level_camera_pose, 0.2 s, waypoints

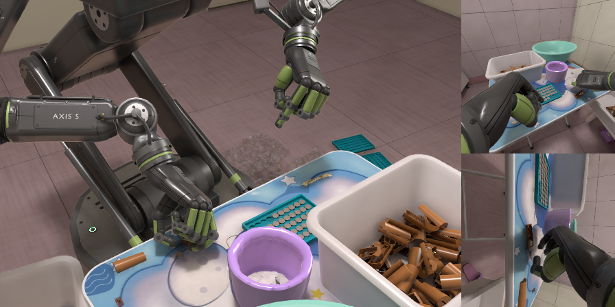R -79 609 571, -16 75 -64, 97 2 -23, 7, tips 17 31 106, 18 63 108, 6 43 74, -10 40 66, -22 39 60. L 90 489 771, -42 80 -43, -48 20 85, 0, tips 21 -44 81, 18 -48 125, 6 -44 75, -10 -40 66, -22 -39 60. Camera 624, 0 59 81, 100 0 0
R480652393484575436597502477007t500500500i500500500m500500500r500500500l500500500 L522622443458580457452520585000t500500500i500500500m500500500r500500500l500500500

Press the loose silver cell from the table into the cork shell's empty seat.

R480653393484575436597502477008t500499501l501500501 Ll500500501
